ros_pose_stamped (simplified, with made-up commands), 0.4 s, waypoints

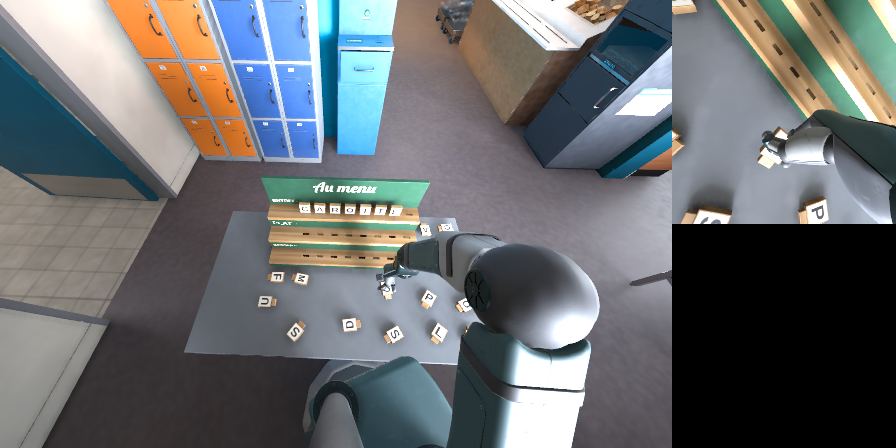R 216 378 57, -13 -54 -83, 21 81 -56, 0, tips 51 59 112, 21 42 64, 3 51 121. Base. Head 70 58. Camera -36 239 828, 18 50 -84, 94 -34 0
pose: {position: {x: 0.2155, y: 0.3781, z: 0.0570}, orientation: {x: -0.118, y: -0.950, z: 0.289, w: 0.031}}
gripper: {position: 0.0000}
thumb: {thumb_x: 0.0507, thumb_y: 0.0589, thumb_z: 0.1120}
index: {index_x: 0.0211, index_y: 0.0418, index_z: 0.0638}
middle: {middle_x: 0.0034, middle_y: 0.0511, middle_z: 0.1210}
base: {forward: 0.0000, left: 0.0000, turn_left: 0.000}
head: {pan: 1.220, tilt: 1.005}

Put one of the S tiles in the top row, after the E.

pose: {position: {x: 0.2599, y: 0.4228, z: 0.1202}, orientation: {x: -0.183, y: -0.974, z: 0.130, w: 0.004}}
thumb: {thumb_x: 0.0460, thumb_y: 0.0609, thumb_z: 0.1128}
index: {index_x: 0.0210, index_y: 0.0418, index_z: 0.0639}
middle: {middle_x: 0.0042, middle_y: 0.0493, middle_z: 0.1199}
base: {forward: 0.0002, left: 0.0000, turn_left: 0.000}
head: {pan: 1.218, tilt: 1.005}
